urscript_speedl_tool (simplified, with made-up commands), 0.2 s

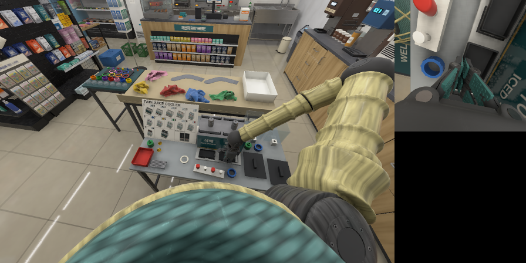R 200 786 410, -1 100 0, 15 0 99, 2. Base. Head -21 50. Camera 852, 0 77 64, 100 0 0

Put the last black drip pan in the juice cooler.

speedl(in_tool([-0.020, 0.015, 0.013, 0.10, 0.03, 0.00]), a=5)
rq_move(255)
set_base([0.000, 0.000, 0.00])
set_head([0.00, 0.00])
